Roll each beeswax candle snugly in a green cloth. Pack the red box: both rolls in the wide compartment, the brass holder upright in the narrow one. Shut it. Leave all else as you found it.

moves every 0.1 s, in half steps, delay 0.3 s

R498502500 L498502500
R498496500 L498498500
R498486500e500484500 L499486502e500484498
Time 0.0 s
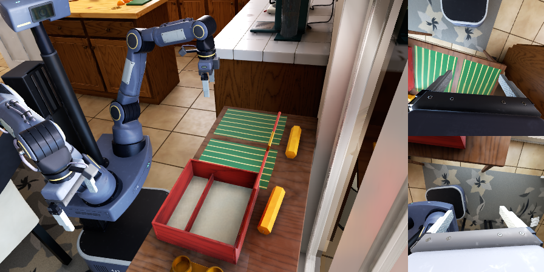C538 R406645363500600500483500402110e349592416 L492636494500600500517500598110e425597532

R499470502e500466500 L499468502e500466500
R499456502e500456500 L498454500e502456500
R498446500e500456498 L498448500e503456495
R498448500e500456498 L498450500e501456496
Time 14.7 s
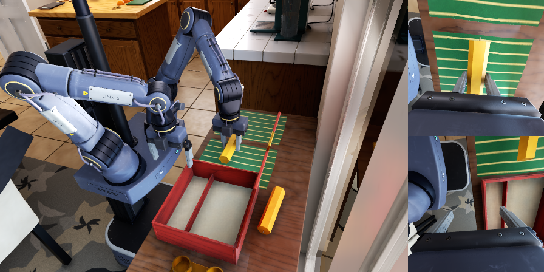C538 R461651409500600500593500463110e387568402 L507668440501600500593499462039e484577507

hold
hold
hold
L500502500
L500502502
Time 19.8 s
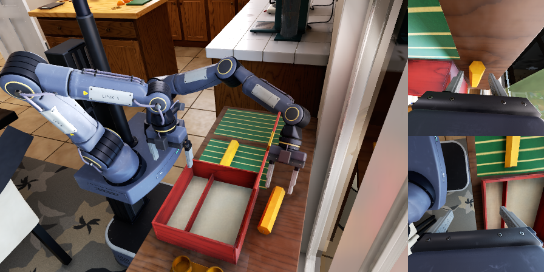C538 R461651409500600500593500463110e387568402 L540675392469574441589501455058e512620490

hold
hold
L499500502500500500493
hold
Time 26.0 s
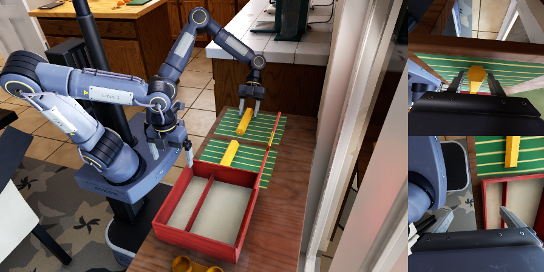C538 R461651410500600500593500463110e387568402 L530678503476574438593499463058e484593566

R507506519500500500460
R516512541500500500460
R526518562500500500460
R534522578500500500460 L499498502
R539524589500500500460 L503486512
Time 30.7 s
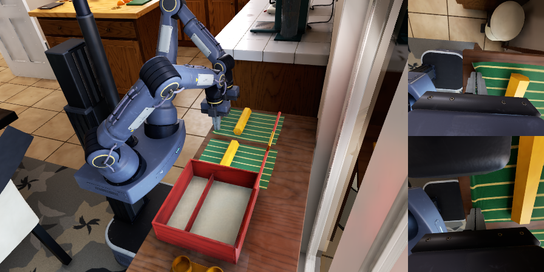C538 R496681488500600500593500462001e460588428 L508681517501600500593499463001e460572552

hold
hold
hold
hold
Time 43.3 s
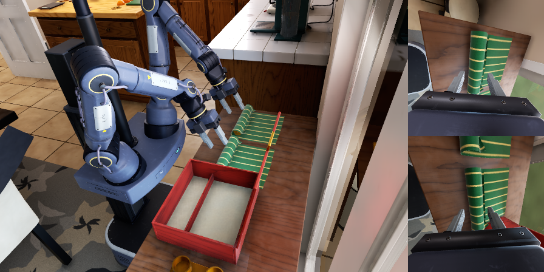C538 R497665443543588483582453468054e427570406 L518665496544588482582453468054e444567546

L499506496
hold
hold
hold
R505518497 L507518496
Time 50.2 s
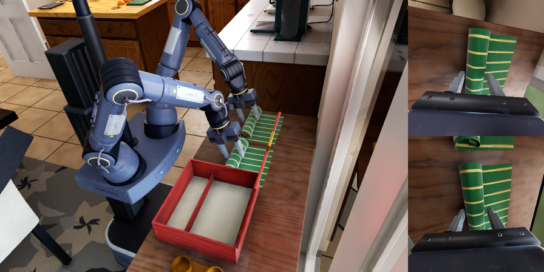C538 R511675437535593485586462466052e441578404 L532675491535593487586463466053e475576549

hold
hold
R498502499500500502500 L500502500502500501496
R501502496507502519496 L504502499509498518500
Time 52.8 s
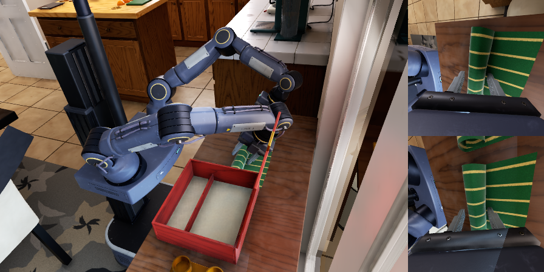C538 R516676435452586520580551469052e470609402 L537676489452586519580552469053e511605530

R500500502496500491500 L498498500496500491500
R504494507486500470500e469454491 L498494499488500470500
R503488512479500450500 L498490499479500450500
R498486509473500433500 L496488499473500433500
R494494501471500425500 L496494501471500425500e392414570
R494504500468500419500 L494502501468500419500
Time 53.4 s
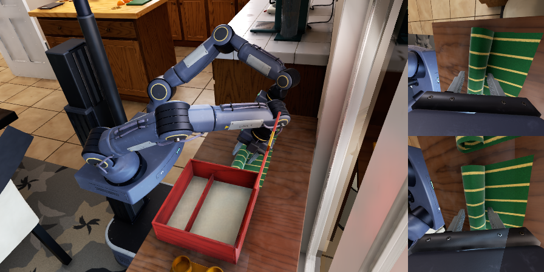C538 R517675436465593514586538466052e464600400 L537675488465593514586538466053e504596537

R496512499471500425500 L496510499469500425500
R498514500476500436500 L500514498474500436500
R500512502483500455481 L499512496481502455481
R500506502493498479500 L497506495489502480500
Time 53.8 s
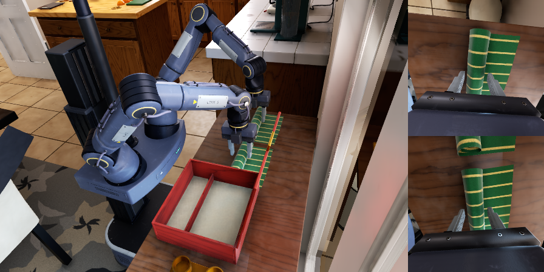C538 R516674436512599495592487463052e449584402 L537674489512599496592488464053e486583547

R500504500499500494500
hold
hold
hold
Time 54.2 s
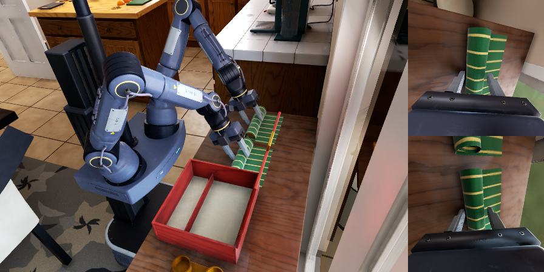C538 R516676437544588483582453468052e442576410 L536675489544588483582453468046e474576548

R498500499504500509500 L500502500504500507500
R500500498511500528496 L502500500513500528496
R503500497518500549500 L504500499520500549500
R504500499527500565500 L501502498527500567500
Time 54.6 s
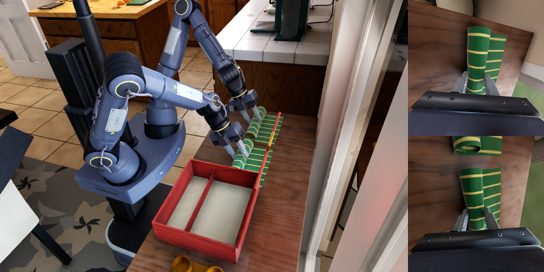C538 R516676437544588483582453467037e442576410 L537675489543588483582453468037e474576548

R500500500532500577500 L500502498530500577500
R500502500534498578500 L497504497532500579500e617590442
R500502500531498573500 L498504499531500573500
R500504498526500564500 L500506500526500564500
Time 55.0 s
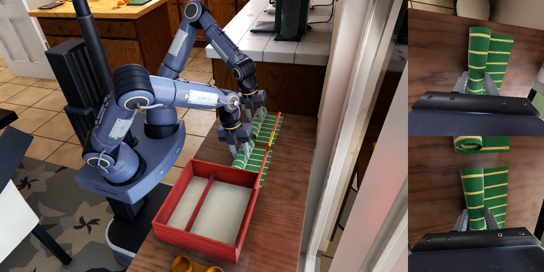C538 R517675436506600497592494463036e454589401 L538675489506600498593494464037e493587544

R498502499517500545516 L500504500519500545516
R498502499508500523500 L498502500510500522500
hold
hold
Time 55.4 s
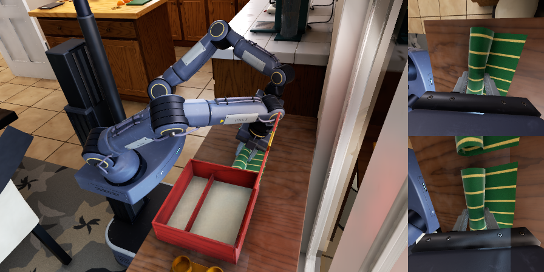C538 R518676436457589518582546468036e471609403 L538675488457589516582546467037e510604530

R498500499500500498500 L498502500
hold
R500500500495500489500 L500500500498500490500
R500496500488500470500 L501496498488500470500
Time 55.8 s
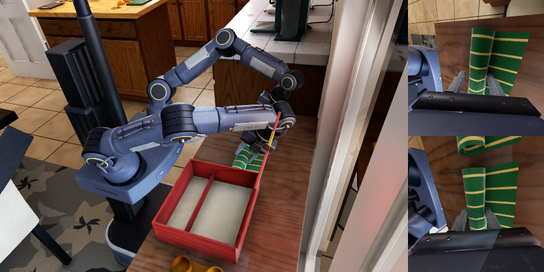C538 R518675436452586519580552469052e472610404 L538675488452586519580552468053e511606529

R498490500479500450500e437414479 L498490499479500450500
R496488499473500435500 L494488501473500433500
R494492500471500425500 L494492501471500425500
R494504500468502421500 L496502501470500423500
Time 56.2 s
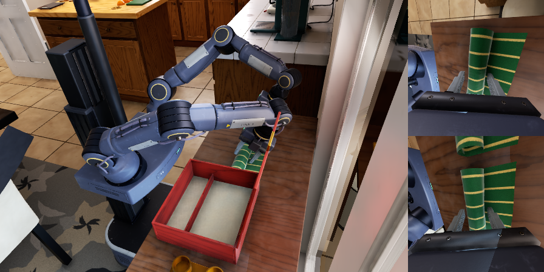C538 R518675436465593514586538466052e465600402 L539675488465593514586538466053e505597536

R496512501471500427500 L498510499469500427500
R499514502476500438500 L498514499474500436500
R499512502482500453481 L497512497480502453481
R499508502492498475500 L497508495488502478500
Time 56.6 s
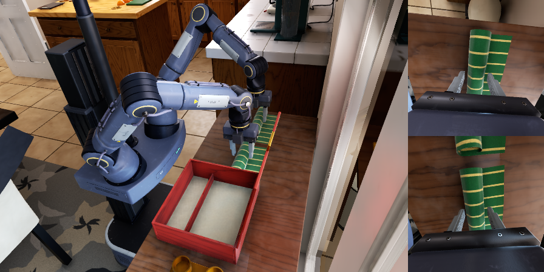C538 R518674436518598492591480463052e446581405 L538674489518598494591481464053e482580547

L499504496
hold
hold
hold
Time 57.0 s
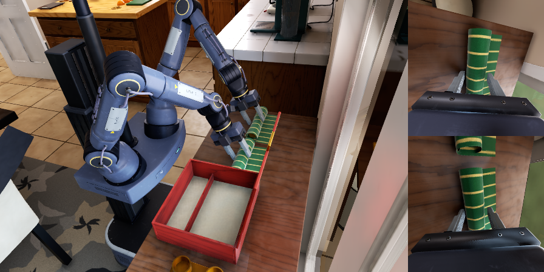C538 R518676436544588483582453468052e442576411 L538676488544588483582453467053e475576547

R500500498502502510500 L498502500504500507500
R500498498512502530496 L500500502513500528495e532520506
R500500498521500550500 L500500500521500550500
R500500500527500565500 L500502498527500567500
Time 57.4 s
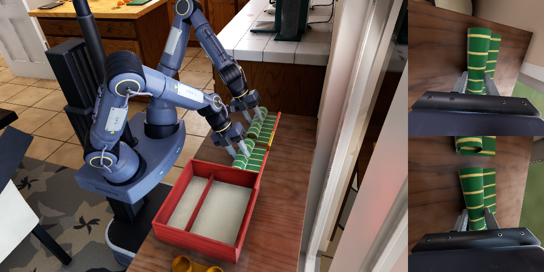C538 R518676436543588483582453467037e443577410 L538675488543589483582454467037e476576547

R498500500531498575500 L495502497530500577500
R497502503533498576500e590598482 L496504499530500577500
R496502501531500573500 L496504501531500573500
R496504499526500564500 L496506501528500563500
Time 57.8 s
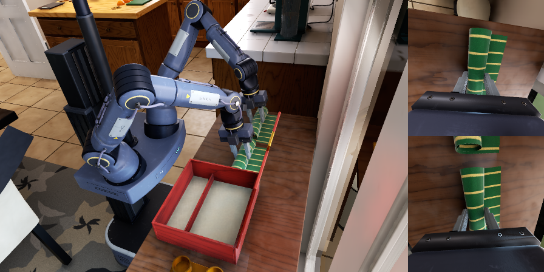C538 R518675436506600497592494462037e455588402 L539675488506600498593494463037e493587544

R496502499518500547516 L494506501520500547516
R496502499508500523500 L496504501510500524500
hold
R496500499
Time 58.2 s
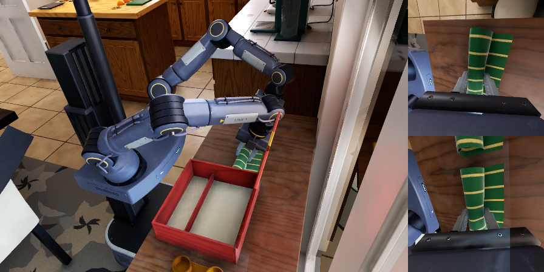C538 R518676436462591516585542467037e468605402 L538675488461591515585541466037e508600533

hold
R498502499500500500500
R500500500496500491500 L500498500497500488500
R500496500488500470500 L500494498488500468500
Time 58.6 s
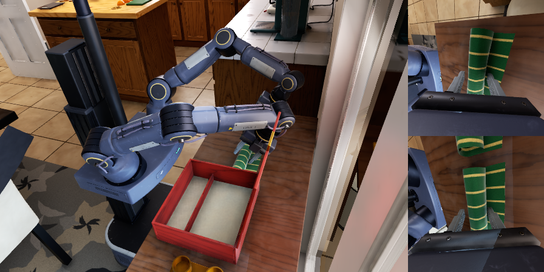C538 R518675436453586519580551468053e472610404 L538675488451585519579552468053e511605529

R500490500479500450500 L498490499479500450500e441430562
R496488499473500433500 L496488501473500435500e414416575
R494492501471500425500 L496494501471500425500e394412570
R494502500468500421500 L494502501470498421500
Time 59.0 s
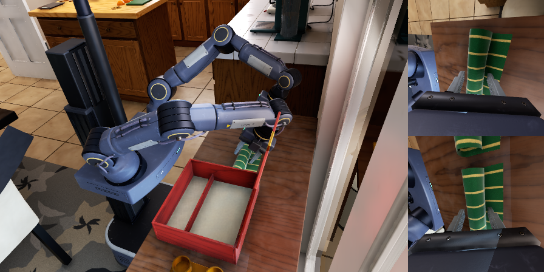C538 R518675436465593514586537466053e464600402 L538675488465593514586537466053e504596536

R496512501469500427500 L496510499469500427500
R498514500476500438500e447450544 L500514500474502436500
R499512502484500454481 L497512497480502453481
R498508500492500477500 L494506493488502478500
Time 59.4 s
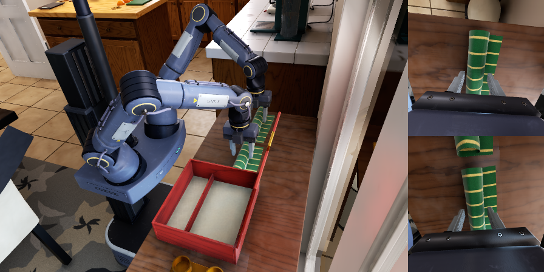C538 R518674436518598492591480464053e446580406 L538674489519598494591481464053e482580547

R500504500
R500502500500500498500
hold
hold
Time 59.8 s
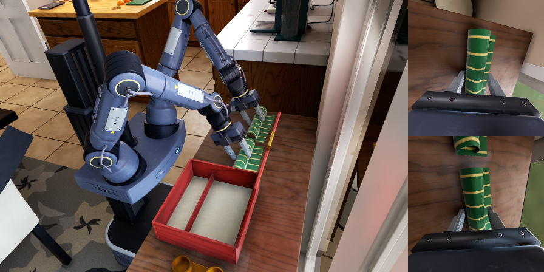C538 R518676436544588483582453467047e442576411 L538675488544588483582453467049e475576547

R500500498504500509500 L500502500504500509500
R500500498512500530495 L502500500513498528495
R500500498519500551500 L502500500521498550500
R500500500527500565500 L500502498527500567500
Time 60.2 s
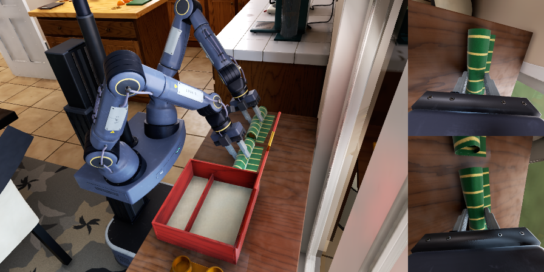C538 R518676436544588482582452467037e442576412 L538675488544588483582453467037e475576547

R496502501531500575500 L496502499529502575500
R496502501534500580500 L496504499530500579500
R496504501531498575500 L496504501529500575500
R496504501526498564500 L496504501526500564500
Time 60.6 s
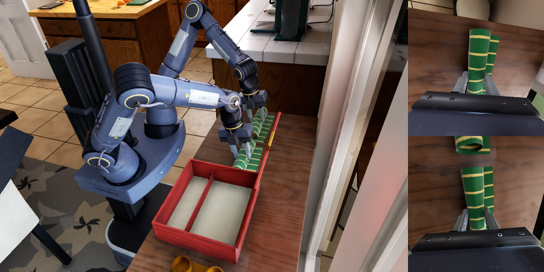C538 R518675436514599494592485463037e450584404 L539675488513599496592486464037e487583546

R494504501518500547516 L496504501520500547516
L496502501512500522500
R496500499501500504500
R496500499500500500500 L496500501
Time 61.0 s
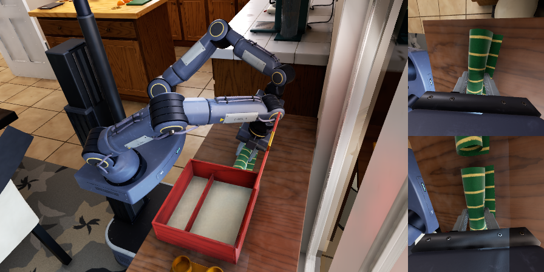C538 R518675436461591516585542467037e468604403 L538675488461591515584542466037e508600532

hold
L500502500500500500500
hold
hold
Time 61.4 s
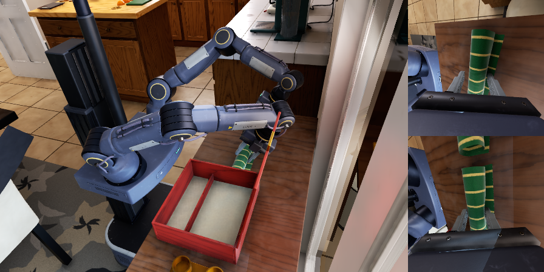C538 R518675436452586519580551469052e472610405 L538675488452586519580551468053e511604528

hold
R500498500490500478500 L500498498491500480500e480472528
R500492500483500455500 L499492496483500455500
R496486501476500438500e419398481 L496486499476500436500
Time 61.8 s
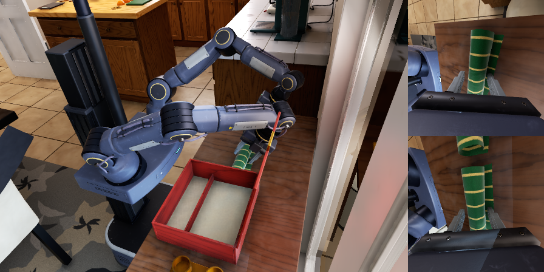C538 R518676436452586519580551469053e472610405 L538675488452586519580552468053e511604528

R496490499471500427500e405396491 L496488499471500427500
R494498500468500421500e403402510 L494498501468500423500
R494508500468500421500 L494508501468500421500
R496514501473500433500 L498514500473500433500
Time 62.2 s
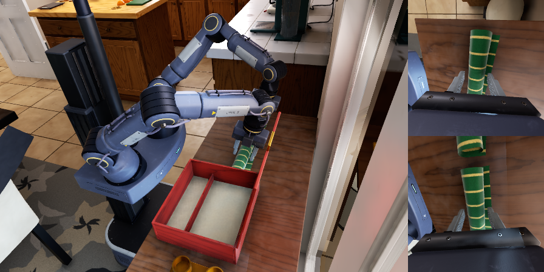C538 R518674436484598507592517464053e462596402 L538674488484599507592517464053e501593538

R500514502480500445481 L499514496476502446481
R500510502490500467500 L499510494484502469500
hold
hold
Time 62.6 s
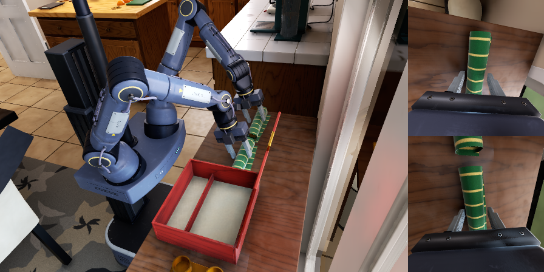C538 R518675436539590484584457466053e443576410 L538675489539591486584458467053e477576547

R500502500500500500500 L498502499
R498502500
R498502499501500504495 L498502500502500501500
R500500498507500521500 L500502502509500520495
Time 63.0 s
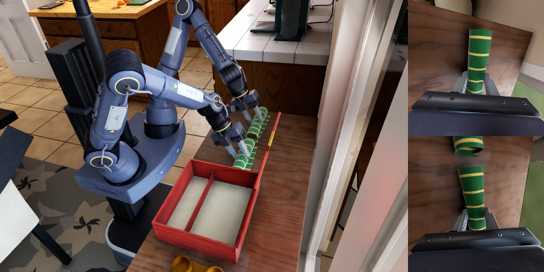C538 R518676436544588483582453467037e442576412 L538675488543588483582453468038e475575546

R500500498516500541500 L500500500516500541500
R500500500525500560500 L500500498524500562500e581550492
R496500501531500573500 L498500499529500573500
R496502501532498579500 L496502499532500579500
R496504501532498577500 L496504499532500577500
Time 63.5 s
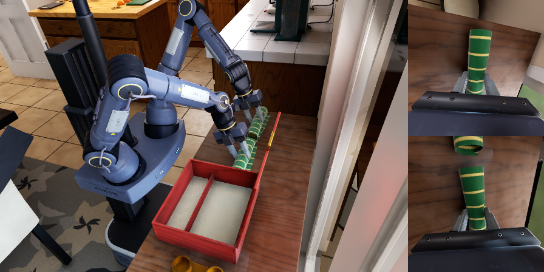C538 R518675436525596490589473464037e448582405 L538675488525596490590473465037e485581546

R496504501527500567500 L496504499527500567500
R496504499522500556516 L496504501524500556516
R494504500512500532500 L496502501514500532500
R496502501503500512500
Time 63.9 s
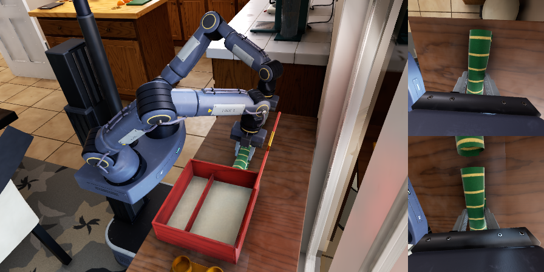C538 R518675436471595512588532465037e466602403 L538675488470595511588532465037e506598534

L496500501502500500500
L498502500502500500500
R500504498500500498500
R498502499499500494500 L498502500499500496500
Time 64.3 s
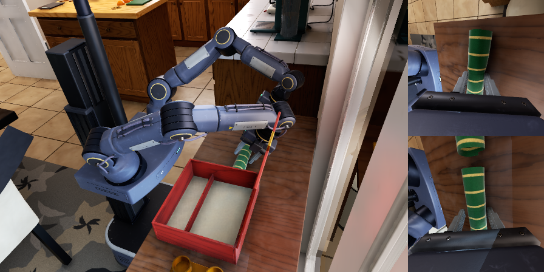C538 R518675436452586520580552469053e472609405 L538675488452586518580551468039e511604529

R500496498490500478500 L500496500492500477500
R500492500484500459500 L500492498483500457500
R496488501476500438500 L498488499474500438500e423418571
R494490500471502427500e403394491 L496490501470500429500e399414575
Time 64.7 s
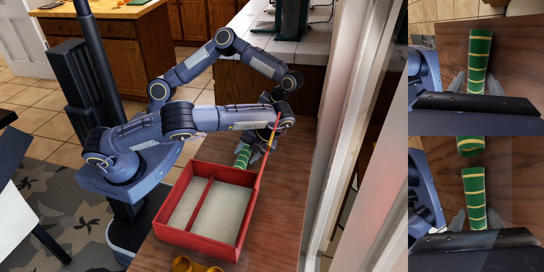C538 R518676436455587518581549468053e469606404 L538676488454587518581549468053e509602530

R494498500468502423500 L494498501468500423500e386416564
R496510501468500423500 L496508501470500423500
R498514500473498433500 L498512499473500433500
R499514502481498447480 L497512497477500448480
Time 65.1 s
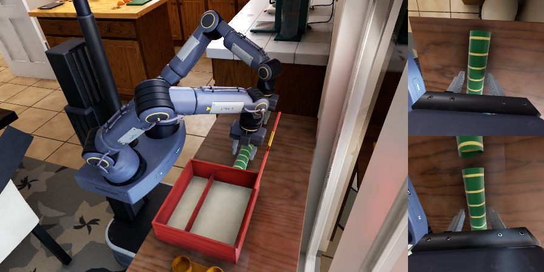C538 R518673436492600503592509463053e456589402 L538674488491600504593509463053e495588542

R499510502490500469500 L497510495486502470500
R500504500497500488500 L497504495495502489500
hold
hold
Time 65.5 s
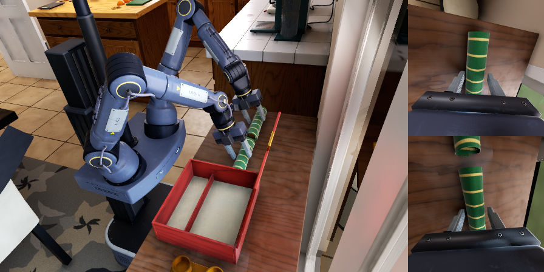C538 R517676436542589484583455467053e442575413 L538675489542589484583455467053e475576546

hold
R498502499501500504500 L500502500501500504500
R498500499507502521495 L502502500509498520495
R500500498516502541500 L500500500516498541500
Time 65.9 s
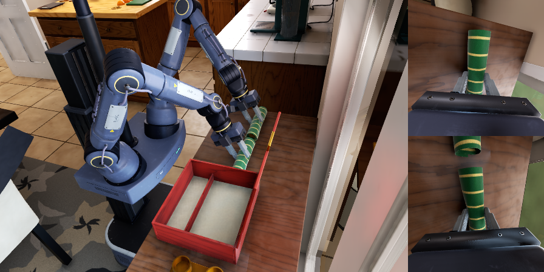C538 R518676436544588483582453467037e441575413 L538676488544588483582453467037e475575546

R500500500524500562500 L500500498523500560500
R498500500531498573500 L496500499529502573500
R497502503533498576500 L496504499530502579500
R496502501533500576500 L496504501532500579500
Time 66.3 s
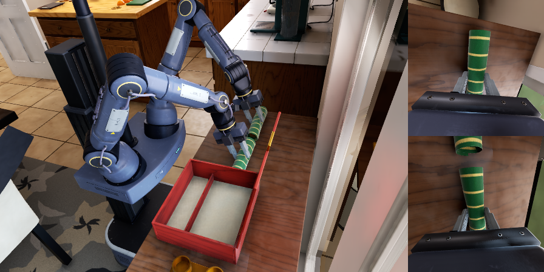C538 R518676436530594487587467464037e445578409 L538675488531595489588467466037e480578546

R496504501528500569500 L496506501530500569500e594594429
R496504501522498554516 L494506501522500554516
R496502499512500532500 L494504501514500532500
L496502501507500511500
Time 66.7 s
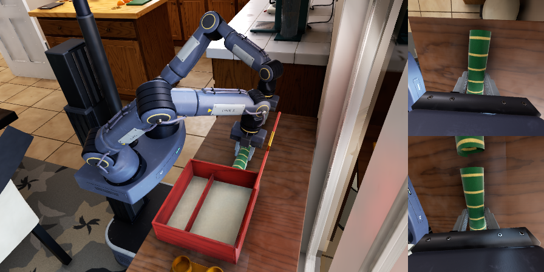C538 R518675436470595513588532465037e466602404 L539675488470595512588532465037e506598533

R496500499
hold
hold
L500502500500500500500
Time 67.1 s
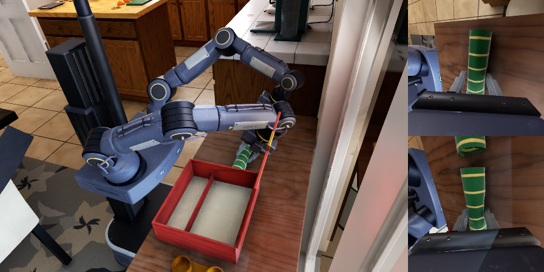C538 R518676436452586519580552468037e471609405 L538675488452586519580551468053e511604529

L498502500
R498500499499500496500
R500496498493500479500
R500492498483500457500
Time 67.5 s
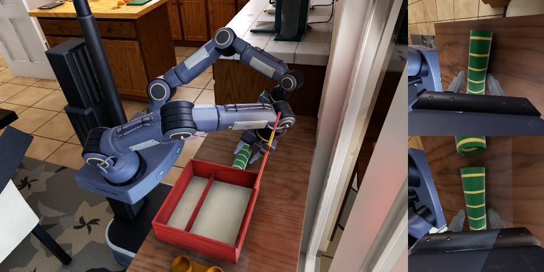C538 R518676436452586519580551468053e472609406 L538675488452586519580552468053e511605529

R498490500474500438500
R494490501469500427500e403390493
R494498501468500421500e401402508
R496508501468500423500
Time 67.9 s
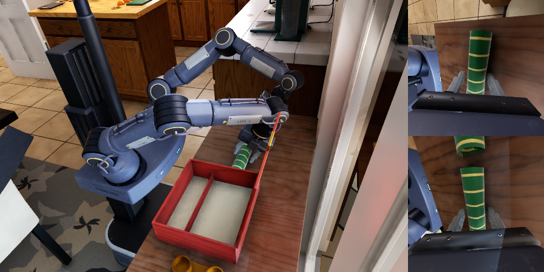C538 R518675436471595512588531465053e461595403 L538675488452586519580552468053e511605529

R496514501473500433500
R499514502480498443480
R499510502490498467500
hold
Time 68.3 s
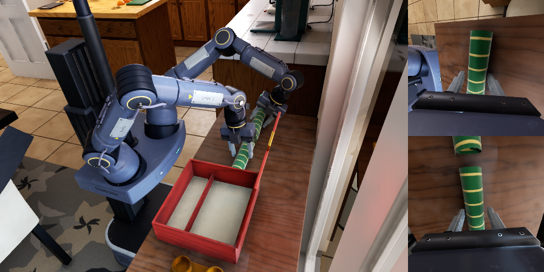C538 R518674436525596489589472464053e444578409 L538675488452586519580552468053e511605529

hold
hold
hold
hold
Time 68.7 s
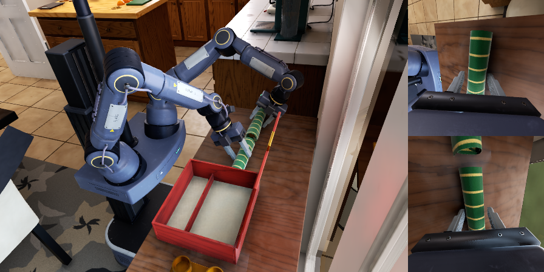C538 R518676436544588483582453468050e441575414 L538675488452586519580552468053e511605528

R498502499500500500495
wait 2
R498478500 L509482496
R498450500 L519462495
R498426500 L519448512498500492500
R497416497 L516446537494500485500
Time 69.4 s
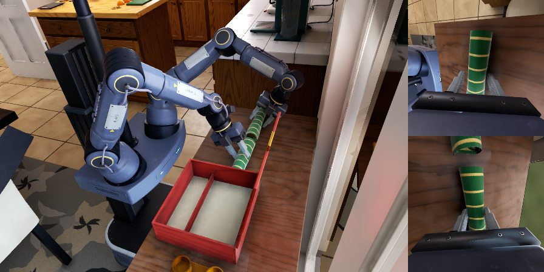C538 R518676436543588483582453467037e440575413 L538675488452586519580552468053e511605528

R495410489500500498500 L507454568491500480500
R493414473 L496466590490500476500
R489426447 L489472596489500474500
R484436421 L489472596489500472500
